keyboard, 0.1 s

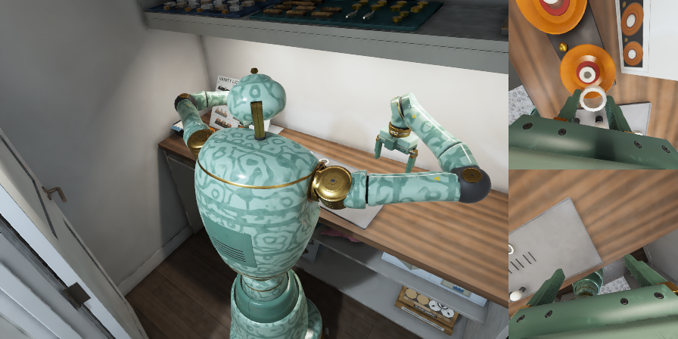R 404 685 823, -1 100 -2, 56 -1 -83, 110. L -89 817 1287, 1 100 -1, 89 0 46, 45. Base. Camera 1772, -7 63 78, 99 10 0

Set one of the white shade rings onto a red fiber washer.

L> a5 f5 w3 x8
